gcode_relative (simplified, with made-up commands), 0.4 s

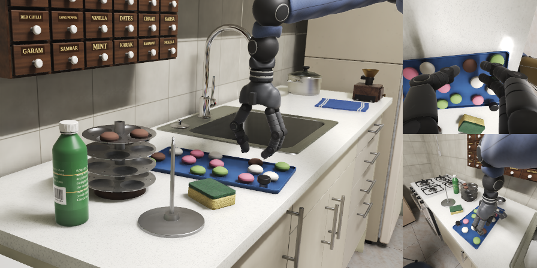R 445 -581 966, 0 0 -100, -88 47 0, 42, tips 0 -33 176, 15 31 178, -15 32 178. Camera 501 608 1307, 7 -96 -25, -100 -9 4

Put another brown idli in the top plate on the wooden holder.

G91 G1 X0.5 Y-1.3 Z-15.1 A0.1 B0.0 C-0.5 S42.0
